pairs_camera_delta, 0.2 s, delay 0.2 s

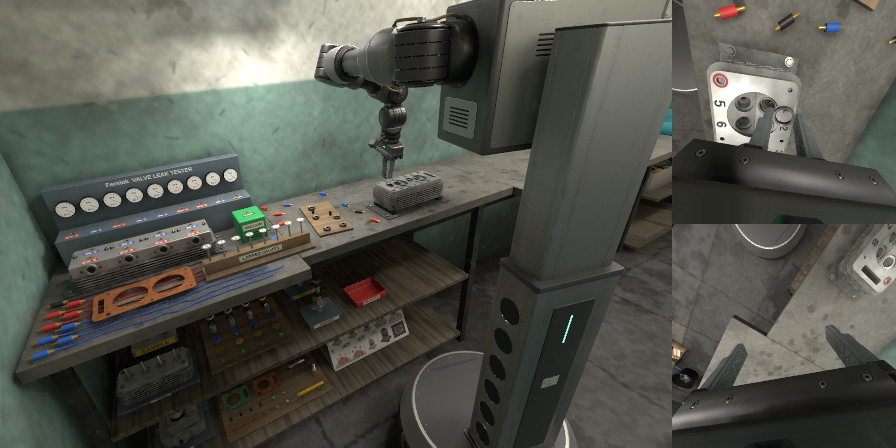R 589 -377 1184, 6 89 45, -97 -6 25, 110. L 188 -191 1251, -1 83 56, -44 -51 74, 29. Base. Camera 1341, -6 -89 -45

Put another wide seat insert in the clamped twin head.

R: position x=+0 y=+0 z=+0 | L: position x=+85 y=-7 z=+17 rotation rx=+2.9 ry=-3.2 rz=-0.4 grip=-6 | base forward=+0 left=+0 turn_left=+0.0
